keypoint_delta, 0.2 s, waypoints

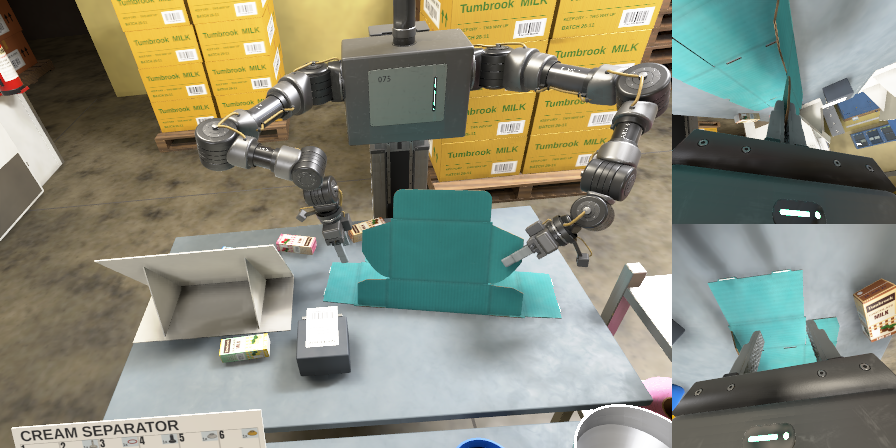R -51 813 876, 21 98 -2, 6 1 100, 60. L 349 760 742, -72 69 8, -49 -43 -76, 3. Base. Camera 1685, -6 63 77, 100 9 0

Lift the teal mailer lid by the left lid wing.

R501501499499500500499500500 L497511533511511486510511473 B500500500
